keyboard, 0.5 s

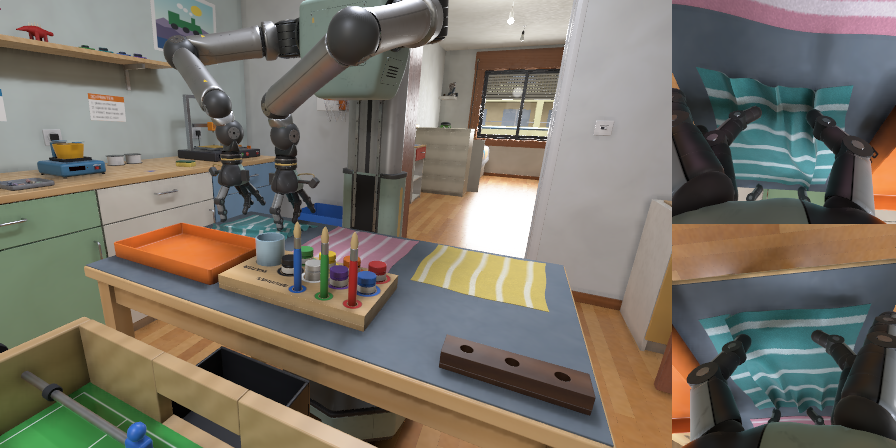R -296 280 1031, 1 100 1, 46 -1 89, 71, tips 0 -49 145, 23 99 132, 0 40 147, -23 103 129. L -129 280 950, 1 100 1, -45 1 -89, 52, tips 0 36 145, 23 -102 129, 0 -34 146, -23 -97 134. Base. Camera 318, 1 29 96, 100 -2 0

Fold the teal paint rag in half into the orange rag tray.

R> a3 s6 x3 thumb 0 6 0 ring 0 -2 1 L> w3 ring 0 -2 -2
